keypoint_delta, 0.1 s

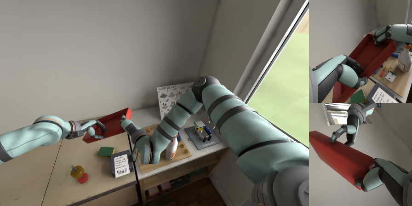R -128 408 379, -28 49 82, -60 -76 25, 0, tips 12 31 103, 17 42 104, 4 42 102. L -226 439 323, 45 89 -1, -5 2 -100, 12, tips 13 -29 103, 18 -53 104, 3 -55 104. Base. Head -22 36. Camera 1485, 1 62 79, 100 -2 0

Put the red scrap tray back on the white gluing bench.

R500500500500499499500499499t505529485i500489495m500489493 L500500500500500505500501495t500493498i500504499m500504500 B500500500 E501500
